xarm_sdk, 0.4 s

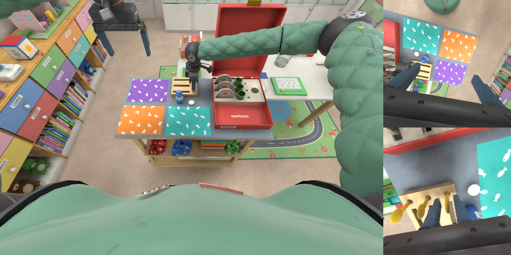R 752 -10 834, 0 0 -100, -100 1 0, 27. L 579 204 1162, 0 0 -100, 0 100 0, 110. Base. Head 0 60. Camera 131 3 1456, 49 0 -87, 0 -100 0
right.set_servo_cartesian([752.3, -9.8, 834.3, 179.9, 0.0, -90.4])
right.set_gripper_position(211)
left.set_servo_cartesian([578.7, 203.6, 1162.2, -179.9, 0.1, -180.0])
left.set_gripper_position(850)
base.move(0.0, 0.0, 0.0)
head.move(0.0, 60.2)

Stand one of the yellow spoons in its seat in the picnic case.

right.set_servo_cartesian([752.4, -10.1, 825.3, 180.0, 0.1, -90.5])
left.set_servo_cartesian([578.5, 203.7, 1162.3, -180.0, 0.1, -180.0])
